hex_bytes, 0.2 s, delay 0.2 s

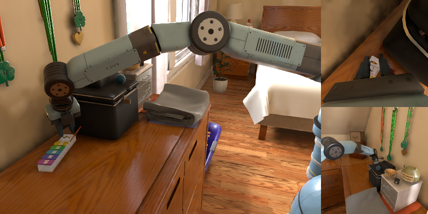R -326 437 815, -16 92 37, 82 -9 57, 28. Camera 1250, 0 40 92, 100 0 0

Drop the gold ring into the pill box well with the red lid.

7FF7FB6FF800800800B3E
